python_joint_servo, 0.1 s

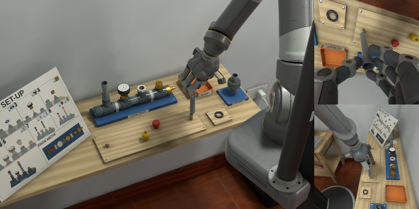R joints 42 27 33 135 -48 9 -57, 507 -49 177, 30 8 -95, 6 99 10, 21, tips 0 -21 175, 30 12 176, 0 23 179, -30 11 175. Torso joints 874. Base. Camera -484 941 1395, 56 -46 -68, -64 -77 -1
arm.servo_j([0.726, 0.466, 0.578, 2.358, -0.837, 0.164, -0.997])
arm.gripper.move(0.021)
arm.move_thumb(0.000, -0.021, 0.175)
arm.move_index(0.030, 0.012, 0.176)
arm.move_middle(0.000, 0.023, 0.179)
arm.move_ring(-0.030, 0.011, 0.175)
torso.move(0.874)
base.move(0.000, 0.000, 0.000)

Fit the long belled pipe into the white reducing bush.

arm.servo_j([0.775, 0.458, 0.642, 2.349, -0.823, 0.206, -1.029])
arm.gripper.move(0.006)
arm.move_thumb(0.000, -0.012, 0.171)
arm.move_middle(0.000, 0.008, 0.175)
